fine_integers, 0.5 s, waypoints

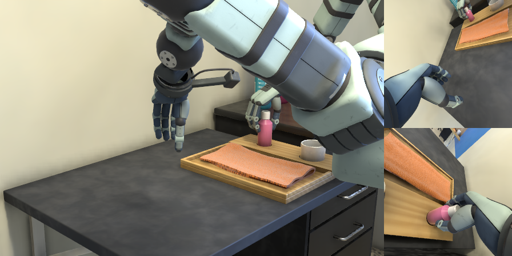R 430 -337 70, 0 0 -100, 61 80 0, 30, tips 12 17 105, 18 60 105, 3 59 105, -11 54 102. L 396 129 171, 1 0 -100, -70 71 0, 51, tips 13 -8 105, 18 -71 105, 3 -71 105, -10 -71 102. Base. Camera -106 898 467, 50 -82 -29, -85 -52 0
42966,-33729,7046,10026,29749,-46,2970,1247,1732,10464,1796,6037,10524,339,5887,10517,-1063,5417,10245,39575,12947,17088,-11902,29003,16,5071,1257,-764,10472,1763,-7108,10539,344,-7082,10535,-1034,-7097,10205,0,0,0

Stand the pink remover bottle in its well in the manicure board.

42993,-33746,5765,10031,29739,-41,1438,1348,2929,10254,1751,5233,10341,398,5555,10420,-1066,5468,10248,39579,12944,17088,-11901,29004,13,5088,1263,-773,10474,1772,-7144,10528,334,-7078,10576,-1024,-7066,10186,5,2,0
